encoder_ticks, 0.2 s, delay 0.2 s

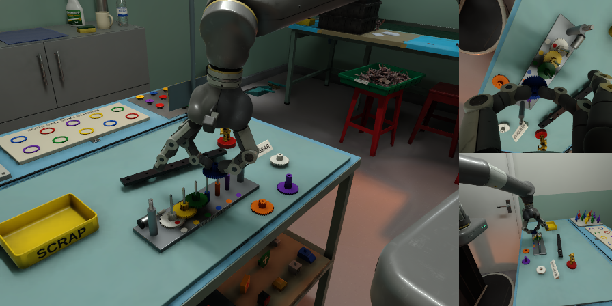R joints 49 61 84 120 -91 79 6, 524 111 121, 7 6 -100, 79 61 9, 10, tips 0 -19 158, 30 102 173, 0 14 160, -30 102 173. Torso joints 734. Base. Camera 34 471 493, 68 -55 -49, -62 -79 3
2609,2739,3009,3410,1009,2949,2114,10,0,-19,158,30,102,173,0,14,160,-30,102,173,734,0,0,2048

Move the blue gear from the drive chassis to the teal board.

2649,2749,3039,3470,1041,2949,1654,0,0,-13,154,30,95,176,0,4,155,-30,95,176,732,0,0,2048
